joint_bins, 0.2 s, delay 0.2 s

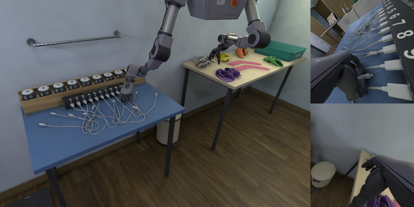R joints -52 -8 136 0 -47 -8, 191 -250 205, 0 0 -100, 100 0 0, 96, tips 15 -12 123, 26 105 124, 5 106 125, -16 106 122, -40 102 103. L joints -19 20 71 -2 -78 138, 141 511 0, 3 -6 -100, 72 -69 6, 6, tips 16 -31 108, 22 -61 109, 5 -44 74, -11 -40 66, -27 -38 60. Torso joints 641. Base. Camera -964 768 695, 77 -34 -54, -38 -92 4

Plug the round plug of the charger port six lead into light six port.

128 128 128 128 128 128 255 128 128 128 128 128 128 128 128 128 128 128 128 128 128 128 128 128 127 128 129 128 0 129 128 127 128 128 127 128 128 128 128 128 128 128 128 128 128 128 128 128
